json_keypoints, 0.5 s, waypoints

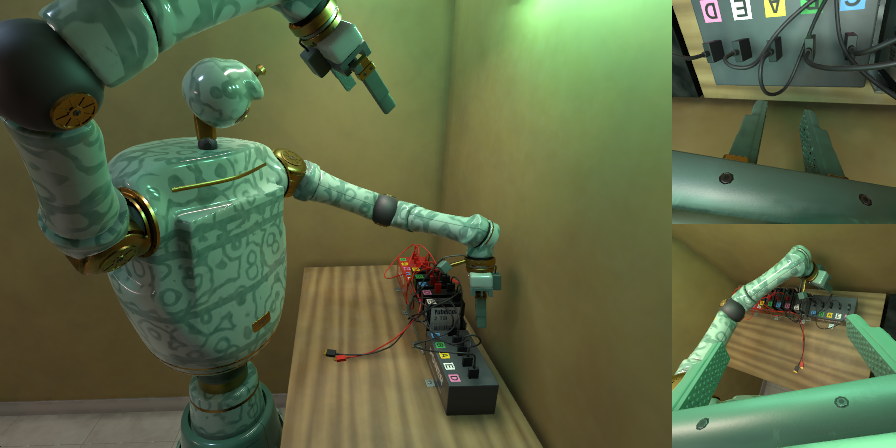R 383 36 692, 23 68 -69, 80 -54 -27, 110. L 571 298 168, 15 -19 -97, -20 96 -22, 32. Base. Camera 645 -542 700, -46 82 -34, 88 48 -2
{"right": {"points": [355.9, -45.8, 774.9, 331.7, 71.5, 709.3, 435.3, 1.2, 674.3]}, "left": {"points": [553.1, 321.2, 284.8, 565.8, 323.1, 162.7, 575.9, 273.7, 173.9]}, "base": [0.0, 0.0, 0.000]}

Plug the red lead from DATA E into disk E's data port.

{"right": {"points": [356.0, -45.7, 774.7, 331.7, 71.5, 709.2, 435.3, 1.3, 674.1]}, "left": {"points": [554.2, 312.4, 261.4, 565.6, 320.0, 138.0, 578.1, 259.1, 151.8]}}
